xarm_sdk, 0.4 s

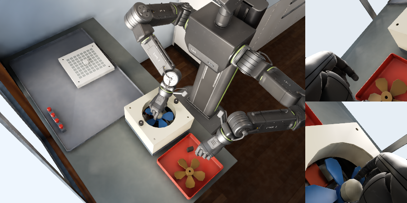R 480 60 117, -1 0 -100, 98 18 -1, 26, tips 13 13 104, 13 66 105, 6 36 62, -8 34 54, -18 33 48. L 503 329 206, 0 0 -100, -97 25 0, 24, tips 12 -14 104, 12 -65 105, 6 -37 62, -8 -34 55, -18 -33 50. Base. Camera 921 417 1138, -39 -36 -85, -73 68 5
right.set_servo_cartesian([479.6, 60.3, 117.2, -179.6, 0.2, 100.4])
right.set_gripper_position(271)
right.move_thumb(12.6, 12.7, 104.5)
right.move_index(12.8, 65.7, 105.2)
right.move_middle(5.5, 36.3, 61.5)
right.move_ring(-8.3, 34.0, 54.5)
right.move_little(-17.9, 32.5, 47.9)
left.set_servo_cartesian([502.8, 328.9, 206.4, -179.8, 0.0, -104.7])
left.set_gripper_position(253)
left.move_thumb(12.4, -14.0, 104.3)
left.move_index(12.4, -64.6, 105.3)
left.move_middle(5.6, -36.6, 61.8)
left.move_ring(-7.9, -34.0, 55.1)
left.move_little(-17.6, -33.2, 50.0)
base.move(0.0, 0.0, 0.0)

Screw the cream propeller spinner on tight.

right.set_servo_cartesian([479.6, 60.4, 117.3, -179.6, 0.0, 100.8])
right.set_gripper_position(139)
right.move_thumb(12.6, 22.7, 104.5)
right.move_index(12.7, 55.7, 105.2)
right.move_middle(5.5, 36.3, 62.5)
right.move_ring(-8.4, 34.3, 54.7)
right.move_little(-17.5, 32.5, 49.1)
left.set_servo_cartesian([502.5, 329.1, 206.4, -179.8, 0.1, -104.7])
left.set_gripper_position(259)
left.move_thumb(12.5, -13.5, 104.3)
left.move_index(12.5, -65.2, 105.3)
left.move_middle(5.6, -36.6, 61.9)
left.move_ring(-8.0, -34.0, 55.1)
left.move_little(-17.4, -33.2, 50.1)
base.move(0.0, 0.1, 0.0)
